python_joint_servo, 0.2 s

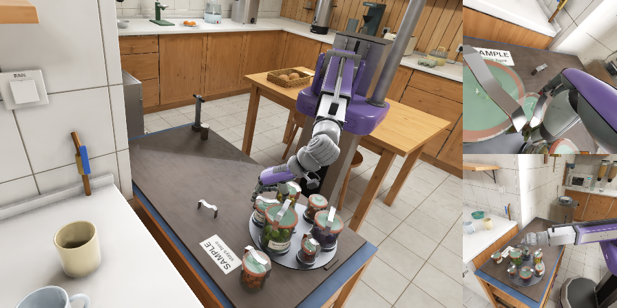R joints -20 82 122 -37 -79 88, 679 110 99, 0 0 -100, 47 -88 0, 40, tips 15 5 122, 15 88 122, 7 33 70, -8 29 64, -17 31 56. Torso joints 702. Base. Camera 1294 390 674, -69 -48 -54, -63 77 11
arm.servo_j([-0.342, 1.434, 0.122, -0.654, -1.374, 1.538])
arm.gripper.move(0.040)
arm.move_thumb(0.015, 0.005, 0.122)
arm.move_index(0.015, 0.088, 0.122)
arm.move_middle(0.007, 0.033, 0.070)
arm.move_ring(-0.008, 0.029, 0.064)
arm.move_little(-0.017, 0.031, 0.056)
torso.move(0.702)
base.move(0.000, 0.000, 0.000)

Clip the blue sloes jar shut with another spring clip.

arm.servo_j([-0.341, 1.435, 0.122, -0.653, -1.375, 1.537])
arm.gripper.move(0.026)
arm.move_thumb(0.016, 0.014, 0.122)
arm.move_index(0.016, 0.080, 0.123)
arm.move_middle(0.007, 0.032, 0.070)
arm.move_ring(-0.008, 0.028, 0.063)
arm.move_little(-0.017, 0.031, 0.057)
